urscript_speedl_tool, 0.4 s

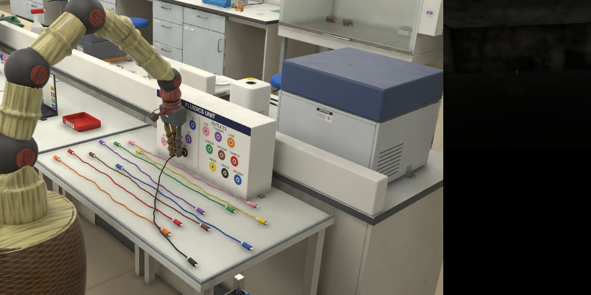R -125 814 1847, 10 99 10, 68 1 -73, 12. Base. Camera 889, 2 39 92, 100 -4 0

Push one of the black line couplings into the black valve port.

speedl(in_tool([-0.007, -0.003, 0.003, -0.01, -0.02, 0.02]), a=5)
rq_move(254)
set_base([0.000, 0.000, 0.000])
